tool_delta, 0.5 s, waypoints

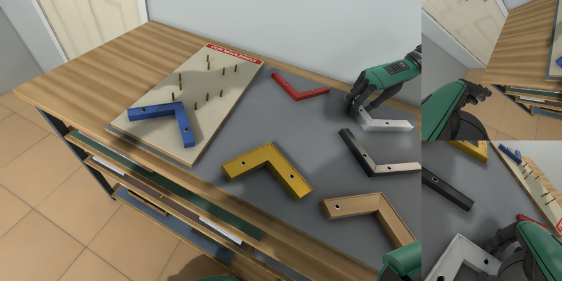R 448 343 413, 0 100 0, -100 0 -5, 26, tips 15 26 124, 24 66 126, 6 67 125, -10 40 66, -22 39 60. L -314 153 148, 0 100 0, 29 0 -96, 96, tips 15 12 123, 21 -106 124, 4 -106 125, -12 -107 122, -28 -104 102. Base. Head -17 37. Camera 1173, 6 78 62, 100 -8 0

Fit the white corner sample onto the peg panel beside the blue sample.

R500500500500500500482t502521494i499488497m499490496r500500495l501501496 L500500500 B500500500 E500500
